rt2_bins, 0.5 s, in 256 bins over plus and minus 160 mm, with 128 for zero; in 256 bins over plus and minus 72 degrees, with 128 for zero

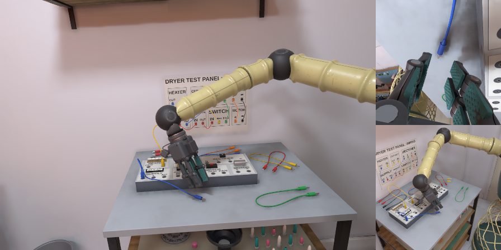R 667 63 74, -44 -7 -90, 16 -99 0, 33. Camera 176 597 499, 66 -68 -30, -73 -68 -6

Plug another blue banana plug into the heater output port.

0 128 129 121 127 131 129 188
